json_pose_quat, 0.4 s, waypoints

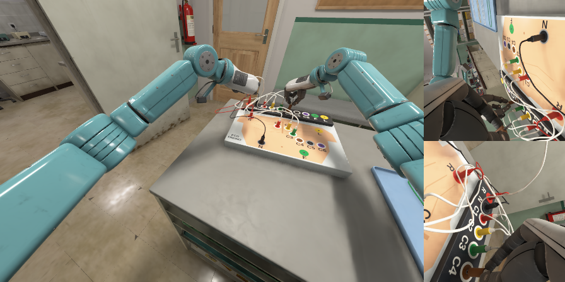R 768 -348 94, 30 -29 -91, 68 73 -1, 0, tips 15 37 124, 16 55 126, 6 44 73. L 687 -125 177, 77 -30 -56, 36 93 0, 0, tips 15 -36 124, 16 -58 125, 6 -45 63. Base. Head 0 43. Camera 202 0 390, 73 0 -68, 0 -100 0
{"right": {"position": [0.768, -0.348, 0.094], "rotation": [0.197, 0.356, 0.910, -0.082], "gripper": 0.000, "thumb": [0.015, 0.037, 0.124], "index": [0.016, 0.055, 0.126], "middle": [0.006, 0.044, 0.073]}, "left": {"position": [0.687, -0.125, 0.177], "rotation": [0.463, 0.162, 0.867, -0.088], "gripper": 0.000, "thumb": [0.015, -0.036, 0.124], "index": [0.016, -0.058, 0.125], "middle": [0.006, -0.045, 0.063]}, "base": [0.000, 0.000, 0.000], "head": [0.001, 0.751]}

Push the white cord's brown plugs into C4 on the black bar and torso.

{"right": {"position": [0.766, -0.349, 0.084], "thumb": [0.016, 0.044, 0.122], "index": [0.018, 0.048, 0.124], "middle": [0.006, 0.044, 0.069]}, "left": {"position": [0.688, -0.125, 0.177], "thumb": [0.017, -0.046, 0.121], "index": [0.018, -0.048, 0.122]}, "head": [0.003, 0.749]}
